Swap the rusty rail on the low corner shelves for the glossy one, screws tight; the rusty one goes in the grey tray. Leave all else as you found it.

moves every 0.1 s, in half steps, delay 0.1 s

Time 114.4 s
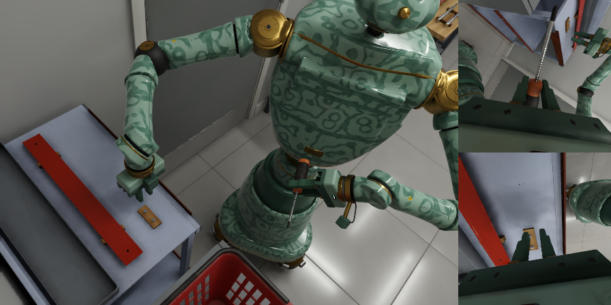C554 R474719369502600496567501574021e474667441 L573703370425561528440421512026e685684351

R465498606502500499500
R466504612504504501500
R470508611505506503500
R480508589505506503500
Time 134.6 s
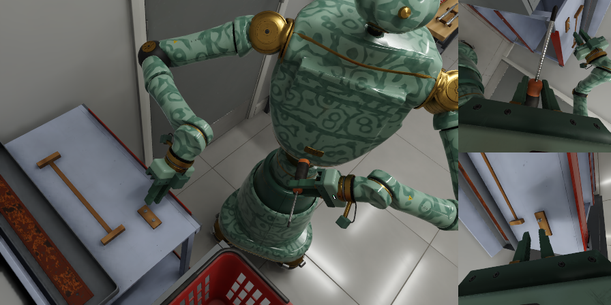C554 R481716359462584462568553550018e475672448 L573703370425561528440421512026e685684351

R509520472549482454500
R509516481544484460500
R509514487538486468500
R507514494525492480500
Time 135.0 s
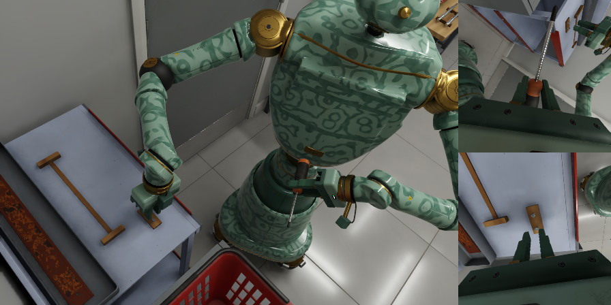C554 R483720353493599491572511569018e478672431 L573704370425561528440421512026e685684351

R504512499512496490500
R501508502
R499502502500500500500
hold
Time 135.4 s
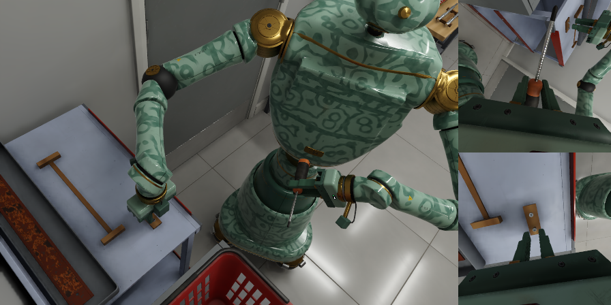C554 R483722353500600500570500572018e480672425 L573703370425561528440421512026e685684351

hold
R500508500500500500497
R501516502
R501522502
R500520500
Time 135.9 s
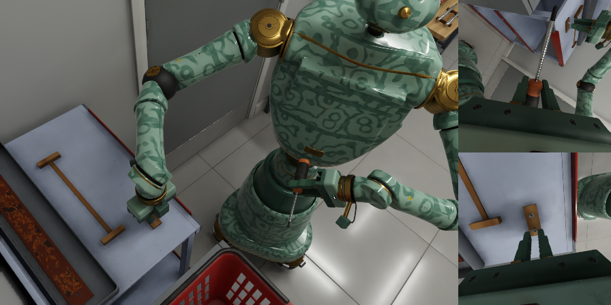C554 R483724353500600500570500572015e481673425 L573703370425561528440421512026e685684351

R500516500
R502512499
hold
hold
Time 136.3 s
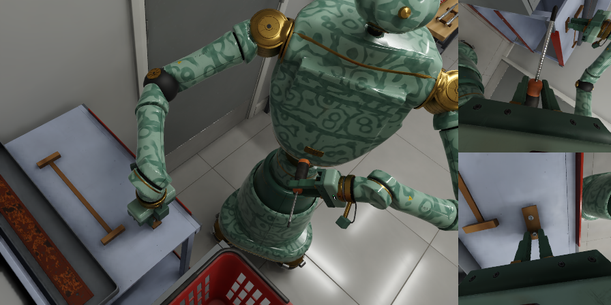C554 R483727353500600500570500572015e481675425 L573703370425561528440421512026e685684351

hold
R501498502500500500485
hold
hold
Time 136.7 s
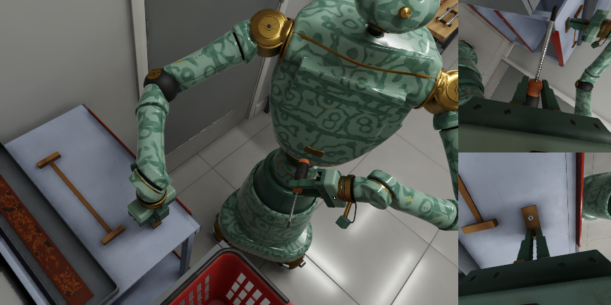C554 R483728353500600500570500572008e481675425 L573703370425561528440421512026e685684351

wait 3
R500494500
R499486502
R495470506499496504500
R491458511498486509500
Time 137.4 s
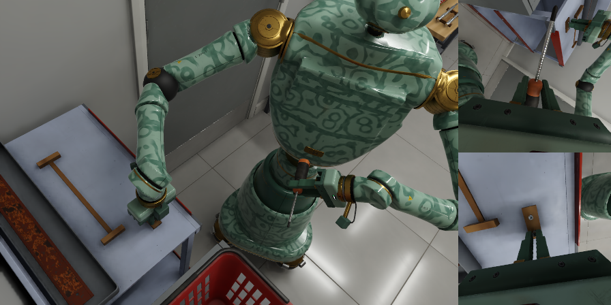C554 R483726353500600500570500572008e481674425 L573704370425561528440421512026e685684351

R478462525497468520500
R464476540496450530500
R455484553501436539500
R450484563507426546500
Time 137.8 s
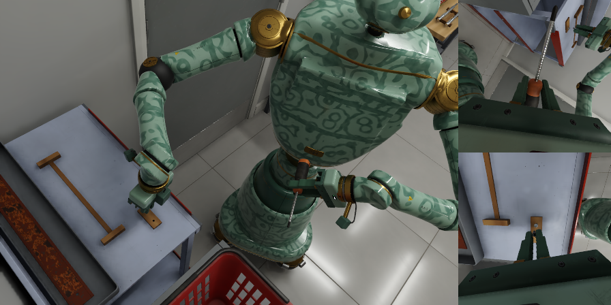C554 R477719359483599495547512588008e478671431 L573703370425561528440421512026e685684351

R452484570515422550500
R455482574523422550500
R459482575529426548500
R461484574534430546500
